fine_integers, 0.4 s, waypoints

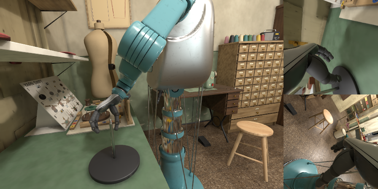R 2 -254 0, 3 28 -96, -100 -4 -4, 96, tips 15 -12 123, 21 106 124, 4 106 125. L 332 293 78, -9 50 -86, -98 -19 0, 57, tips 15 -11 124, 24 -82 126, 7 -83 126. Base. Camera 185 778 329, 0 -97 -24, -100 1 -5
172,-25400,23,-20981,20103,2614,9600,1505,-1203,12307,2122,10564,12425,404,10632,12533,33174,29298,7815,-21140,17515,5703,5664,1523,-1090,12414,2379,-8234,12568,681,-8274,12557,0,0,0

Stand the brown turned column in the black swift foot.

152,-25394,27,-20982,20102,2611,9600,1500,-1198,12308,2123,10560,12426,403,10630,12534,39506,24490,8178,-25472,17246,1642,5660,1527,-1084,12414,2377,-8256,12568,677,-8280,12552,-39,-13,0
